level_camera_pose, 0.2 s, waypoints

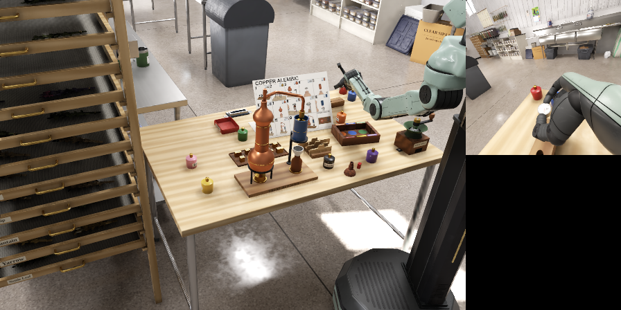R 628 1020 2275, -39 71 59, 83 0 55, 14, tips 23 32 128, 23 78 131, 8 53 78, -14 50 70. Base. Camera 1133, 0 55 83, 100 -1 0
R657755819461571559583500555014t500500500i500500500m500500500r500500500 B500500500

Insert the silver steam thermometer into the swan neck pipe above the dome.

R657750819461571559583500555010t500502499i501496499
